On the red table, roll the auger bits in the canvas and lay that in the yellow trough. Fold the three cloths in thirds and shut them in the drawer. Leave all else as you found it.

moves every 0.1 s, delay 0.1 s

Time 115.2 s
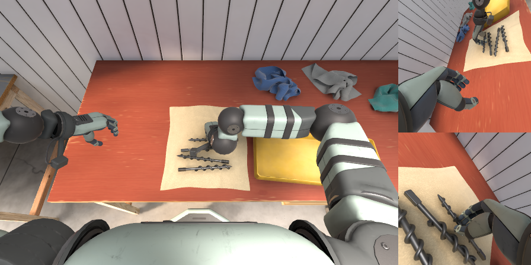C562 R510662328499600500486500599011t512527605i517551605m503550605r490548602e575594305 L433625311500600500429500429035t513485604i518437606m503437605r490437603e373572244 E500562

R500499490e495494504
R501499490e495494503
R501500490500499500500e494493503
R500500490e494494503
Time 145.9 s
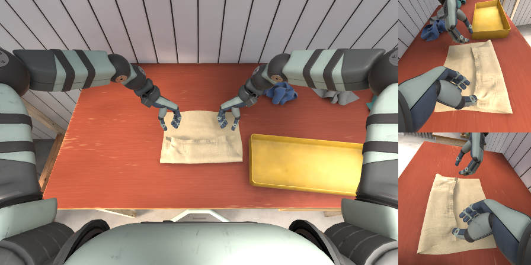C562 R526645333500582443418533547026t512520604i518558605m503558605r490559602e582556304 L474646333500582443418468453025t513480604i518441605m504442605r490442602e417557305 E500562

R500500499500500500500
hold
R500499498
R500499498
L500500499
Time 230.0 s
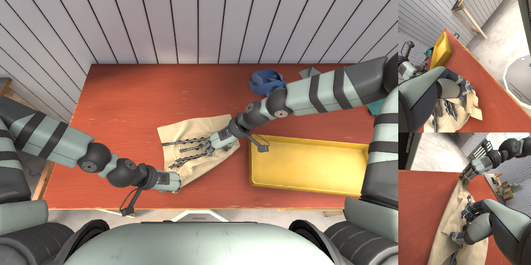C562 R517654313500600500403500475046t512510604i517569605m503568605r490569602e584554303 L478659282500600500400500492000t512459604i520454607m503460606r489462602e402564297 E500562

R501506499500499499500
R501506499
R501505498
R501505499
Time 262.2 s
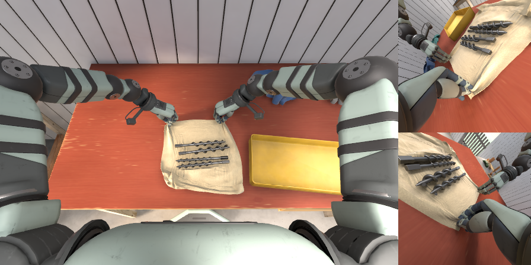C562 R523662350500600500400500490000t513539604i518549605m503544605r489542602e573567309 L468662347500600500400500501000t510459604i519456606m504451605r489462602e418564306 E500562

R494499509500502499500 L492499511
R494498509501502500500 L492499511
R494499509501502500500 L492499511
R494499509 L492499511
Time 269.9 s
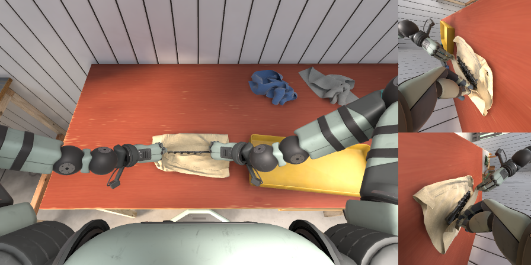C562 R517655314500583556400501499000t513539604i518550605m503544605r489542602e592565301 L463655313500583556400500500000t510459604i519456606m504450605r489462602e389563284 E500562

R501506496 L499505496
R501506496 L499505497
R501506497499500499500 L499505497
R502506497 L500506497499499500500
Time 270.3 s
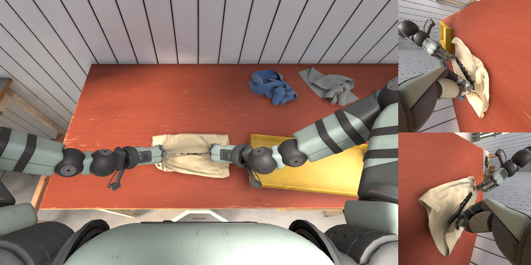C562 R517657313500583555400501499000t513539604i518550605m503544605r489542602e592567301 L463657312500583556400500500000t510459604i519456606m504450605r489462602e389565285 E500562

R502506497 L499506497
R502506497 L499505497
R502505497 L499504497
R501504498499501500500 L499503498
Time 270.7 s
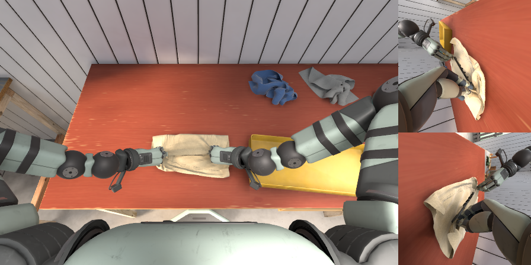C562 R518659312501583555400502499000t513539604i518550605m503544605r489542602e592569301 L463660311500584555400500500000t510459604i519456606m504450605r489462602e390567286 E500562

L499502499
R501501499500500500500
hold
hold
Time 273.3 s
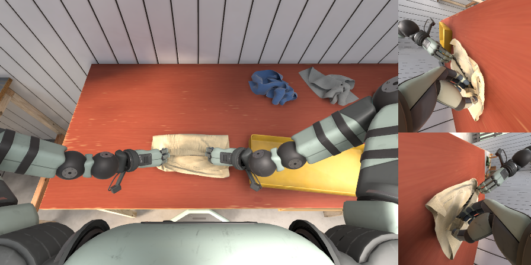C562 R518658311500585553400501499031t512518604i518561605m504561605r489561602e592568301 L462659309500585552400500500030t513482604i517439605m503439605r489439602e390565285 E500562

R500489491495500500500 L501489492496501500500
R500488493496500500500 L500488493495500500500
R500487494496500500500 L500487494495500500500
R501487495495500500500 L500487495495500500500
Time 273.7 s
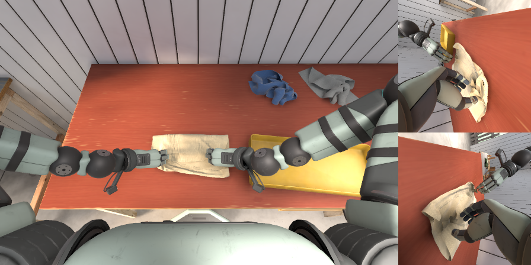C562 R518654308500588548400501499031t512518604i518561605m504561605r489561602e592561301 L463654307500588547400500500030t513482604i517439605m503439605r489439602e389559284 E500562

R501488496495500500500 L500488496496500500500
R501490497496500500500 L500489497496500500500
R500491498497500500500 L500491498497500501500
R500493498497500500500 L500494498497500501500
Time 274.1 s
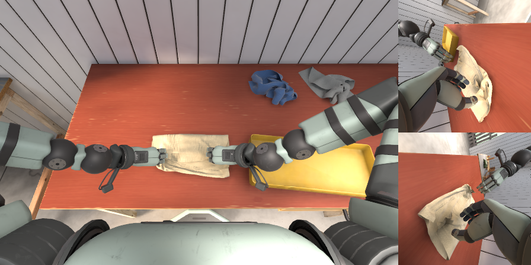C562 R518650307500591542400501499031t512518604i518561605m504561605r489561602e590554300 L462650306500591542400500500030t513482604i517439605m503439605r489439602e390553283 E500562

L501497498
hold
hold
hold
R495499503498500500500t500497500i500504500m500504500r500504500 L500499499498500500500t500504500i500496500m500496500r500496500
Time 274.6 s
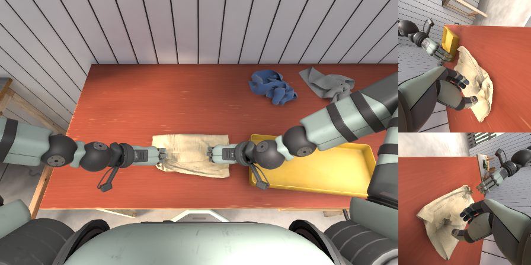C562 R518649306500591540400500499031t512518604i518561605m504561605r489561602e590552300 L463649305499591540400499500030t513482604i517439605m503439605r489439602e391552283 E500562

R489499507495500500500t500494500i500506500m500506500r500506500 L500498498495499500500t500506500i500494500m500494500r500494500
R482499512491500500500t500495500 L499497498491499499500i500495500
R479500515489501500500 L499497498489499499500
R476500516488501500500 L499497497488499500500
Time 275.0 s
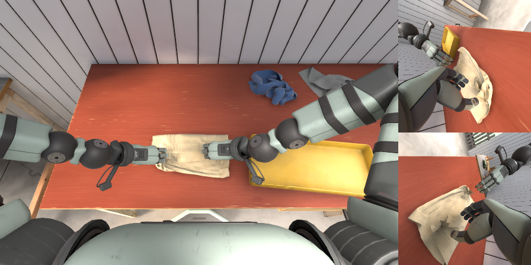C562 R512649310500595532400500499041t512513604i518566605m503566606r489566602e580548303 L462648305500595532400500499041t513487604i517434605m503434605r489433602e393548284 E500562

R476501516488501500500 L500496497488499500500
R477504515488500500500 L500496497488499500500
R479507514488500501500 L500496497488499500500
R481509513489500501500 L500497497489499500500
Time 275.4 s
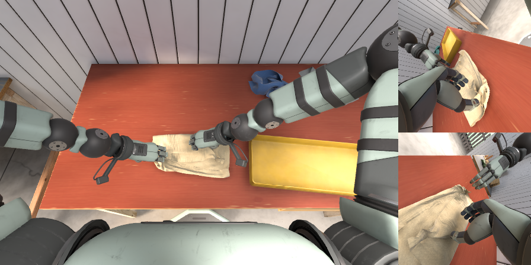C562 R503650316501599515400501500042t512512604i518567605m503567606r489567602e570549307 L462647303500599515400500498042t513488604i517434605m503433605r489433602e397543285 E500562

R484509512490500500500 L500498498490499500500
R487508509493500500500 L500498498492500500500
R491505506495500500500 L500498498495500500500
R496502502
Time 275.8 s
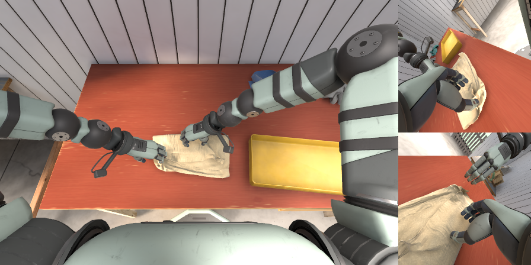C562 R496654321501600501400501500042t512512604i518567605m503567606r489567602e565553309 L462647302500600501400500497042t513488604i517434605m503433605r489433602e399542286 E500562

R499500500 L501499498499500500500
hold
hold
hold
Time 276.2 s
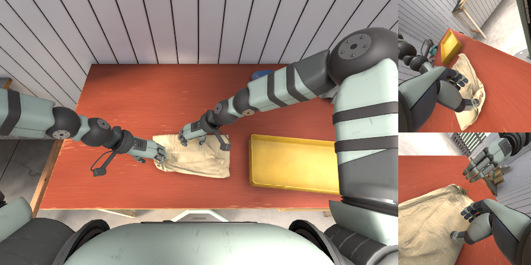C562 R496655321500600501400500500042t512512604i518567605m503567606r489567602e564554309 L462647302500600500400500497042t513488604i517434605m503433605r489433602e399542287 E500562

hold
R502500499
L501500499
hold
hold
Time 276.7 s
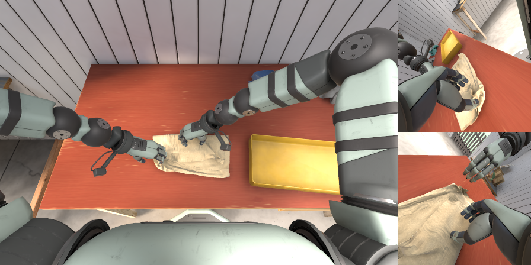C562 R496655321500600501400500500042t512512604i518567605m503567606r489567602e564554309 L462647302500600500400500497042t513488604i517434605m503433605r489433602e399542287 E500562

L501499499
hold
R501500500
R501501500
R500502499
R500503499
R500504499499501501500
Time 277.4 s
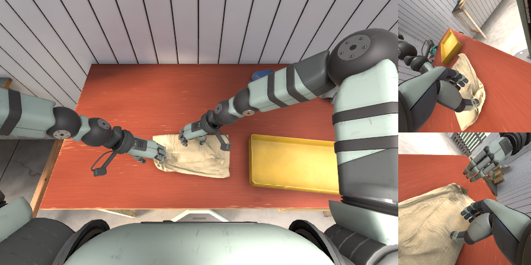C562 R496656322500600501400500500042t512512604i518567605m503567606r489567602e564555309 L462647302500600500400500497042t513488604i517434605m503433605r489433602e399542287 E500562

R501505499
R501504500
R501503500
R500503499
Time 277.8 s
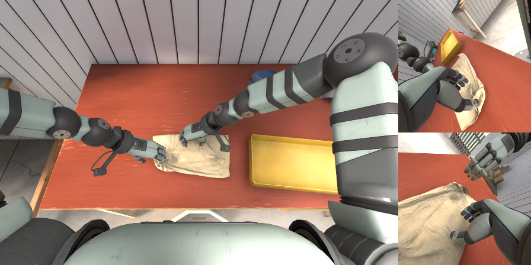C562 R496658322500600500400500501042t512512604i518567605m503567606r489567602e564557310 L462647302500600500400500497042t513488604i517434605m503433605r489433602e399542287 E500562

hold
R501501499
hold
hold
R501500500
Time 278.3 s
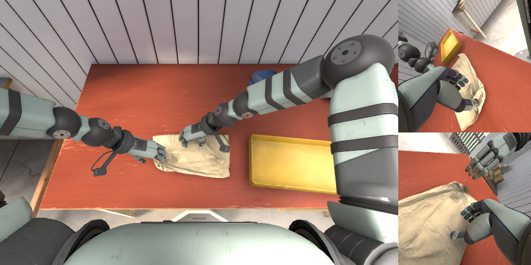C562 R496658322500600500400500501042t512512604i518567605m503567605r489567602e564557310 L462647302500600500400500497042t513488604i517434605m503433605r489433602e399542287 E500562

R501500501
R501501503
R501500504
R501500504
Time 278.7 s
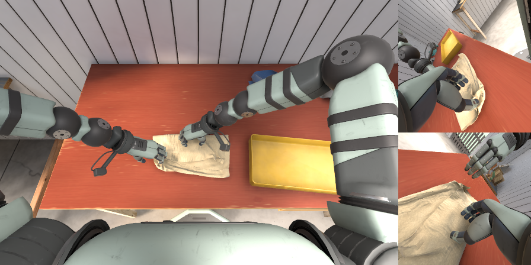C562 R496658323499600500400499501041t513512604i518567605m504566605r489567602e564557310 L462647302500600500400500497042t513488604i517434605m503433605r489433602e399542287 E500562

R501501504
R501501504
R501500504
R501500504m499501500
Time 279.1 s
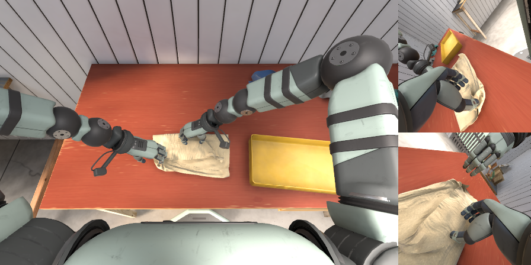C562 R496658325500600500400500501042t513512604i518567605m504566605r489567602e563558310 L462647302500600500400500497042t513488604i517434605m503433605r489433602e399542287 E500562

R501500503
R501500503
R501501504t499499500
R501500504m501499500
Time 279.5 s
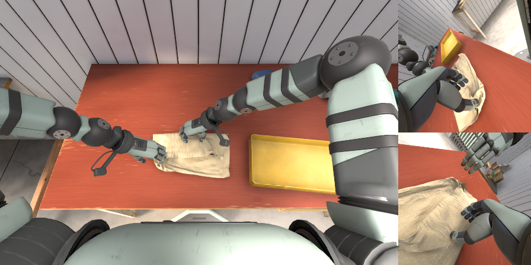C562 R496658327500600500400500501042t513512604i518567605m503567605r489567602e563558310 L462647302500600500400500497042t513488604i517434605m503433605r489433602e399542287 E500562

R501500504
R501500503
R501500503
R501500504
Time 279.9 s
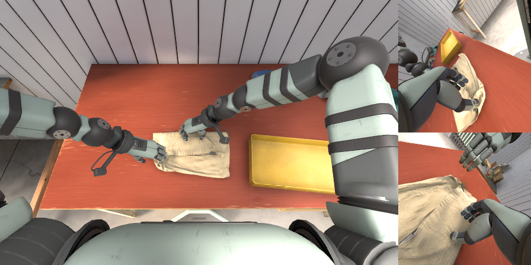C562 R496658329500600500400500501042t512512604i518567605m504566605r489567602e563558310 L462647302500600500400500497042t513488604i517434605m503433605r489433602e399542287 E500562

R500500504
R500500502t501500500
hold
hold
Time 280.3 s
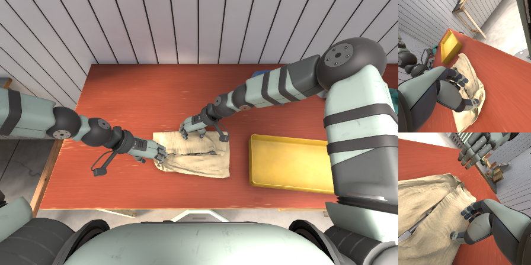C562 R496659330500600500400500501042t513512604i518567605m504566605r489567602e562559310 L462647302500600500400500497042t513488604i517434605m503433605r489433602e399542287 E500562

hold
R502492498
R504485496500499499500
R510482490
R515484483
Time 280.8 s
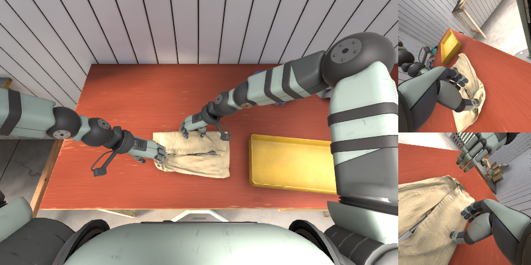C562 R498654328501600500400501500042t513512604i518567605m504566605r489567602e564554309 L462647302500600500400500497042t513488604i517434605m503433605r489433602e399542287 E500562

R519489477
R521495474
R521499473501500500500
R521500473
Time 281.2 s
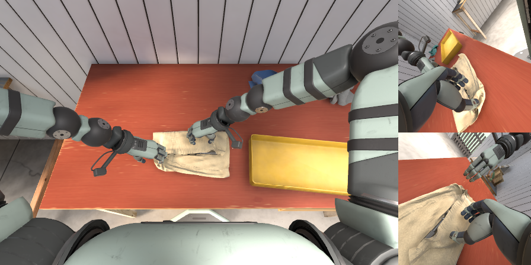C562 R505652319501600500400501500042t513512604i518567605m504566605r489567602e572549306 L462647302500600500400500497042t513488604i517434605m503433605r489433602e399542287 E500562

R521500473
R521500473
R521499473
R521499473
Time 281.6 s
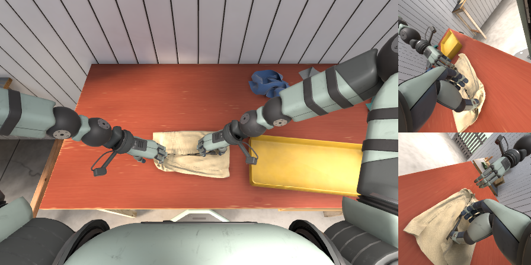C562 R514651308500600501400500500042t513512604i518567605m504566605r489567602e579547303 L462647302500600500400500497042t513488604i517434605m503433605r489433602e399542287 E500562

R520500475e521501491
R517500478
R513500482
R509500487
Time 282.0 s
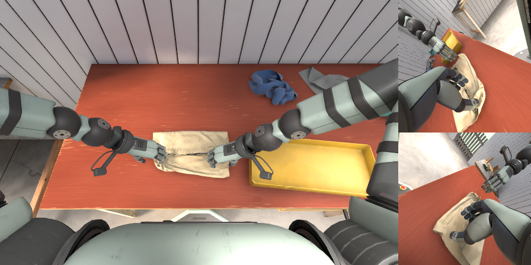C562 R520652299500600501400500500042t513512604i518567605m504566605r489567602e587547300 L462647302500600500400500497042t513488604i517434605m503433605r489433602e399542287 E500562

R505499493
hold
hold
R500500499
L501500499
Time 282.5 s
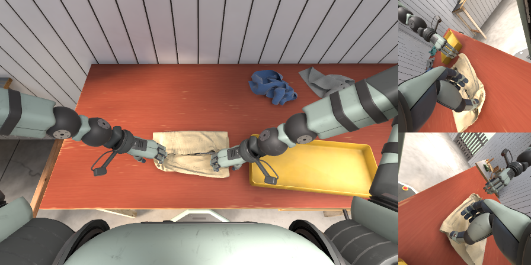C562 R522651297500600500400500500042t513512604i518567605m504566605r489567602e588547299 L462647302500600500400500497042t513488604i517434605m503433605r489433602e399542287 E500562

R500502499 L501502500
R501503500 L501504501
R501504500 L501505501
R501504500 L501505501
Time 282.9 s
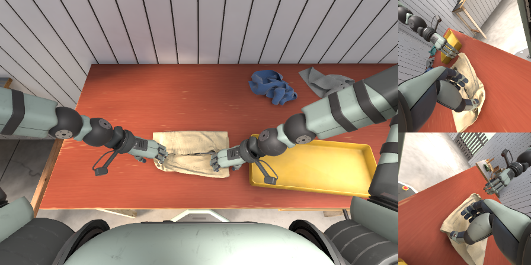C562 R522653297500600500400500500042t513512604i518567605m504566605r489567602e588548299 L462648303500600500400500497042t513488604i517434605m503433605r489433602e400543288 E500562

R500504500 L501505501
R500503500 L501505501
R500503500 L501505501
R500504500 L501505502
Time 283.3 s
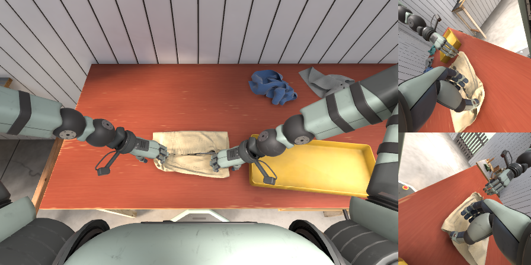C562 R522654298500600500400500500042t513512604i518567605m504566605r489567602e588550300 L462650304500600500400500497042t513488604i517434605m503433605r489433602e400545290 E500562

R500504500 L501505501
R501503500 L500505501
R501503500500501500500 L500505501
R500504499 L501505501500499499500
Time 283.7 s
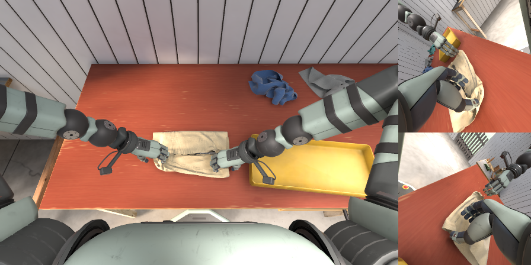C562 R522656298500600500400500500042t513512604i518567605m504566605r489567602e587551300 L462653304500600500400500497042t513488604i517434605m503433605r489433602e401547291 E500562

R500504499 L501505501
R500503500 L501505501500500500500
R500503500 L501505501
R500504499 L501505500
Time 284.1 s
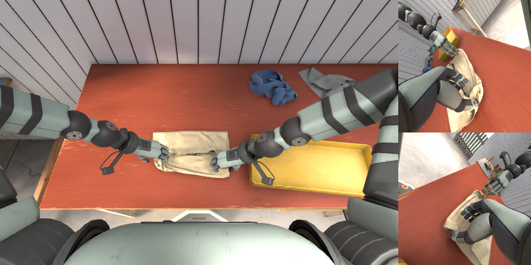C562 R522658298500600500400500501042t513512604i518567605m504566605r489567602e587553301 L463655305500600500400500497042t513488604i517434605m503433605r489433602e402549293 E500562

R501504499 L501505500
R501504499 L500505500
R500503499 L500505500
R500503499 L500506500
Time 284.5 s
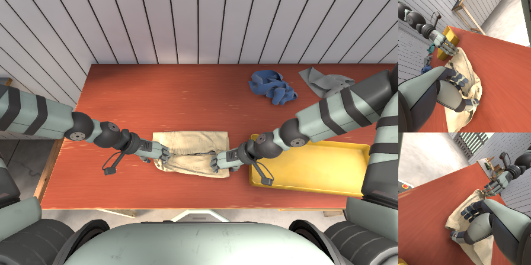C562 R522659298501600500400501501042t513512604i518567605m504566605r489567602e587554302 L463658306500600500400500497042t513488604i517434605m503433605r489433602e402551294 E500562

R500503500 L501506499
R500504500 L501505499
R500504499 L501505499
R500504498 L500506499
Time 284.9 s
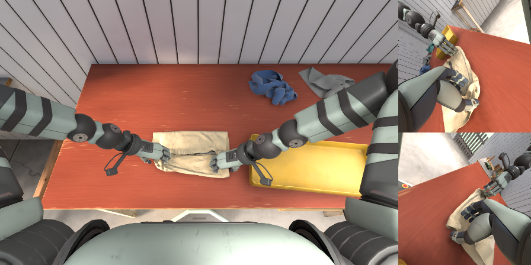C562 R522661298501600500400501501042t513512604i518567605m504566605r489567602e586556302 L463660306500600500400500497042t513488604i517434605m503433605r489433602e403553295 E500562

R500504499 L500506499
R500503500 L500505499
R500502500 L501503499
hold
